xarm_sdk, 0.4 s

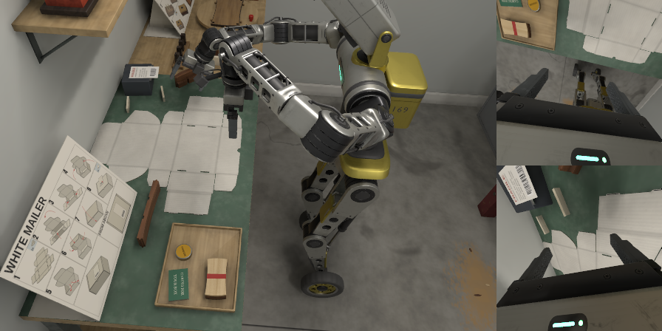R 627 -202 130, 50 7 -86, -85 -13 -51, 110. L 410 220 361, 0 0 -100, 0 -100 0, 110. Base. Camera 352 977 1082, 1 -64 -77, -100 -6 4
right.set_servo_cartesian([627.3, -201.6, 129.8, -149.7, 0.0, -81.5])
right.set_gripper_position(850)
left.set_servo_cartesian([410.4, 220.1, 360.6, 180.0, 0.0, 0.0])
left.set_gripper_position(850)
base.move(0.0, 0.0, 0.0)

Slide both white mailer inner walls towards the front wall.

right.set_servo_cartesian([615.5, -216.5, 123.8, -154.9, -0.1, -88.9])
left.set_servo_cartesian([410.5, 220.2, 360.7, 180.0, 0.0, 0.0])
base.move(-0.1, 0.0, 0.0)
